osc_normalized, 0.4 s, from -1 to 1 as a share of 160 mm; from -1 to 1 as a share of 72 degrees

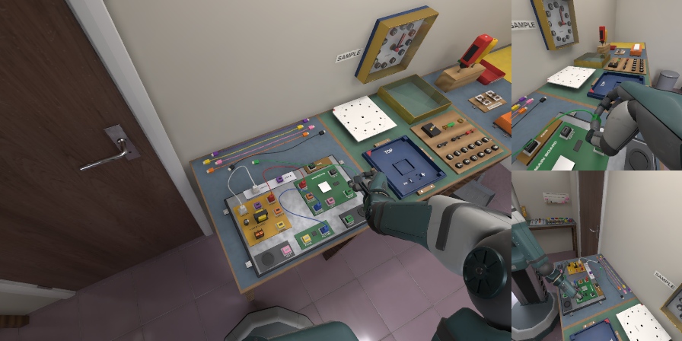R 342 543 78, -21 65 -73, 96 28 -3, 3, tips 17 34 106, 19 59 108, 6 46 63. Base. Head 77 58. Camera -45 240 743, 12 51 -85, 98 -22 0

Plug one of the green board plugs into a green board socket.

[-0.008, -0.011, 0.002, 0.005, 0.006, -0.002, 1.00, -0.007, -0.054, 0.050, -0.009, 0.050, 0.051, 0.000, 0.000, -0.013, 0.000, 0.000, 0.000, 0.000, 0.000]
